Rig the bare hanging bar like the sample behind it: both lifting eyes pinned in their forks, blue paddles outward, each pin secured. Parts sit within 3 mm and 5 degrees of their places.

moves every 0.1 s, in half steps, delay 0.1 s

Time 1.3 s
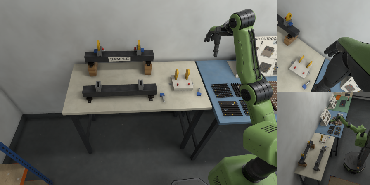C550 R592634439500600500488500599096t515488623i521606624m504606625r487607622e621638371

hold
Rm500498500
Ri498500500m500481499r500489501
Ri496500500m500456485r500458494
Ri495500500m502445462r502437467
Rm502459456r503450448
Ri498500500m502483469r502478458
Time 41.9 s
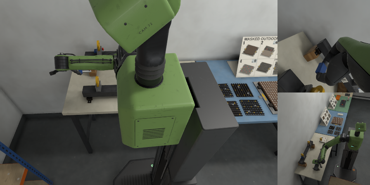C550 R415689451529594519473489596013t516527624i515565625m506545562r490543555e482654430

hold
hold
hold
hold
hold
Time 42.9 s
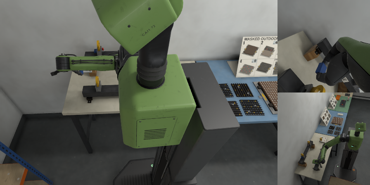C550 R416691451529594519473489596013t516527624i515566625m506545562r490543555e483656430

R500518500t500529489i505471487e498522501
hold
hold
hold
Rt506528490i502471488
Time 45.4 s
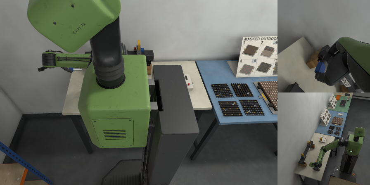C550 R399689457530594517481489598013t519527624i519566626m506545562r490543555e464654431

B561498475
B555498476
R502498499500500500500 B546499481
B536499487
B523499491
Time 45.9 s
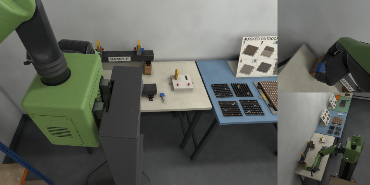C550 R380689466532594514490489599013t519527624i519566626m506545562r490543555e443654434

B511500496
hold
hold
hold
hold
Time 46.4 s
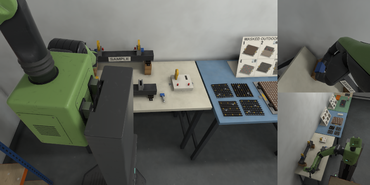C550 R377689468532594513492489599013t519527624i519566626m506545562r490543555e438654435

R496500499
hold
hold
hold
hold
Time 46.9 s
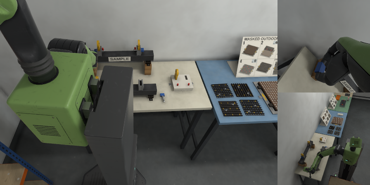C550 R377689468532594513492489599013t519527624i519566626m506545562r490543555e438654435

hold
R514514492499502498500
R534532482499504496500
R554550472499508496500
R565560467498510494500
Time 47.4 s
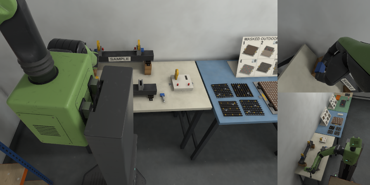C550 R380693466533594512493490599013t519527624i519566626m506545562r490543555e441655434

R571564463496512495500
R572562461496512495500
R574562460496514495500
R572558462496514495500
R560550468497512497500
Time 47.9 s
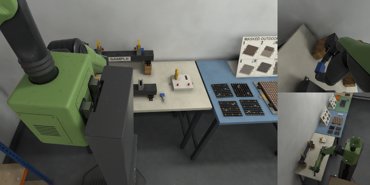C550 R399709456538592506503492600013t519527624i519566626m506545562r490543555e454659429

R545536475498508499500
R523520485498504499500
hold
hold
hold
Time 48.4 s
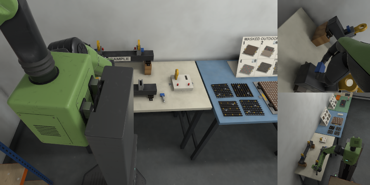C550 R409717451540592502509494599013t519527624i519566626m506545562r490543555e461660426

R507506502499496496500
R514514506496490495500
R519518507496486493500
R518518505494484493500
R517514501494484493500
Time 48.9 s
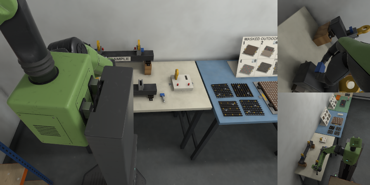C550 R412720452543590502503496600013t519527624i519566626m506545562r490543555e463659426

R514508498496486495500
R512504497497490497500
R508502498497494497500
hold
hold
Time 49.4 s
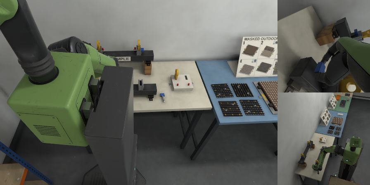C550 R416722452547588504492500600013t519527624i519566626m506545562r490543555e467658427

hold
R504498499
R508498498502500501500
R510498499
R510498499
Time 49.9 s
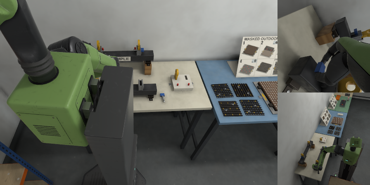C550 R417722452547588504492499600013t519527624i519566626m506545562r490543555e467657427

R510500499
R512500499
R513500501502500499500
R511500501
R511502501
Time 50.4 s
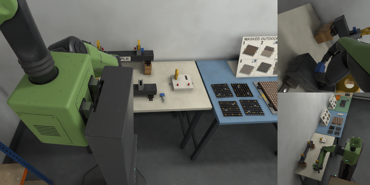C550 R420722452547588506492498600013t519527624i519566626m506545562r490543555e470656427

R510500499
R510500499502500499500
R511500501
R513500501
R512500499
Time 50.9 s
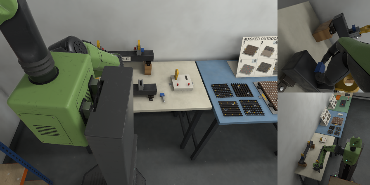C550 R423722452547588506492497600013t519527624i519566626m506545562r490543555e472654428

R510500499502500499500
R510498499
R512500499t504529490i502470487
R513500501
R513500501
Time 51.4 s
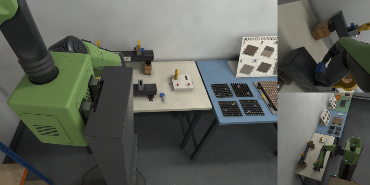C550 R426723452547588507492496600013t518527624i515565625m506545562r490543555e474653429

R512500499501500498500t504529489i505472489
R512498497
R512498497501500498500
R510500499t502529489i502470487
R511500501499500498500
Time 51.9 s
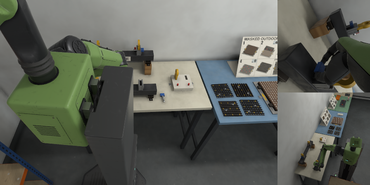C550 R429722452548587508491496599013t520527624i520566626m506545562r490543555e476651429

R513500501
R512500499499500498500
R510498497t502529489i505471488
hold
R508500498
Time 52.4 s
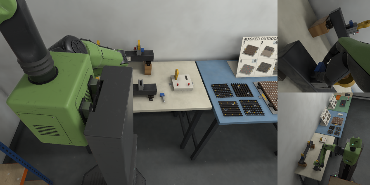C550 R431722453549587509490495599013t520527624i516565625m506545562r490543555e477650430

Rt500528489
hold
R506500498499500498500
R506500498498498494500
R506500498496496493500t499528489
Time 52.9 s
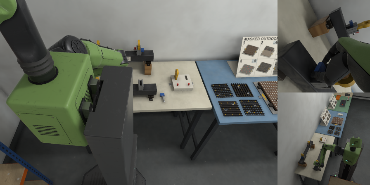C550 R431722453550586509489496599013t520527624i516565625m506545562r490543555e477650430

R505500496495496491500
R505500496495496491500
R506500498495494491500t498528489
R508500498498496492500
R512500497498498494500
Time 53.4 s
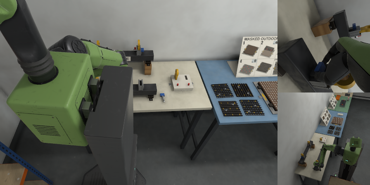C550 R431723453555583509484500599013t520527624i516566625m506545562r490543555e476651429

R512500499
Rt496528490i504470487
R512500499
hold
hold
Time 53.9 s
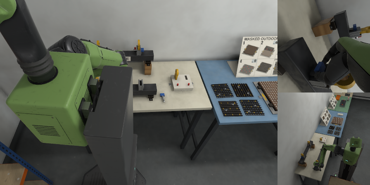C550 R431723453556583509483501599013t520527624i517566625m506545562r490543555e476651429

R502498499500500500500
hold
hold
hold
R502498499500500500500
Rt496528489
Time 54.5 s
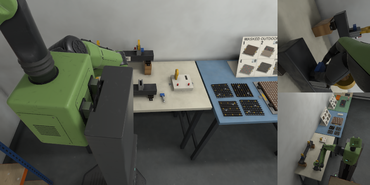C550 R431722453555583509483501599013t520527624i517565625m506545562r490543555e476651429

R502498499
hold
Rt497520493i502478492
Rt499506499i500493499
Rt500499500i500501500
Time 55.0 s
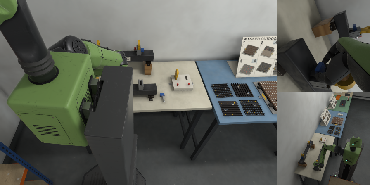C550 R430723453555583509483500599014t519527624i517566625m506545562r490543555e476651429

Rt500498500i501502500
Rt500497500i501503500
Rt500495500i501504500m500500501
Rt498493500i499507500m500499505r500498505
Rt497496500i498505500m500499506r500499505
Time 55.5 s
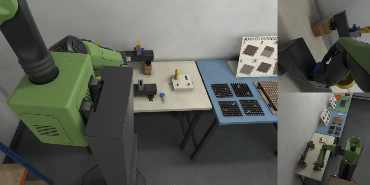C550 R431722453555583509483500599020t519523624i517570626m506545563r490543555e476651429

Rt497498500m500500506r500499505
Rt498500500m500500506r500499505
R499496498m500499505r500499505
R495480497503500497500m500499504r500499504
R489460499505496496500t499500500
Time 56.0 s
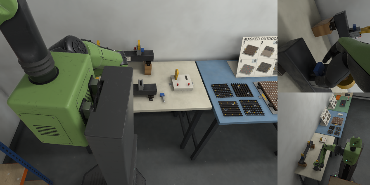C550 R431722453555583509483500599026t516519624i515575626m506544572r490541564e476651429

R477436500507486496500
R470422503510478497500
R470418504510474497500
R476424503510472497500
R482440503508476498500
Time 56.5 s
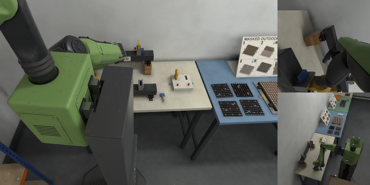C550 R425705454555580523469494595026t515519624i515575626m506544574r490540566e474643437

R486456502506482498500
R492476500503490497500
hold
R500500500500500500500
hold
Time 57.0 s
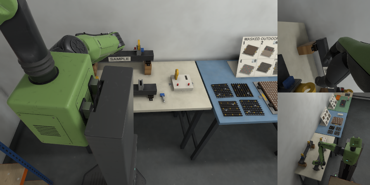C550 R422696454552578534456490589026t515519624i515575626m506544574r490540566e472634443

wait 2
B496500500
B490500500
B483500500
B477500500
B470500500
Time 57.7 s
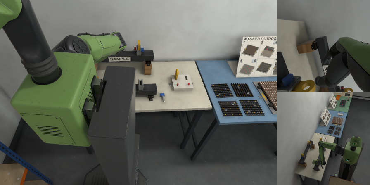C550 R425696454552578534456490589026t515519624i515575626m506544574r490540566e476634443

B463500500
B458500499
B453500499
B447500499
B442500499
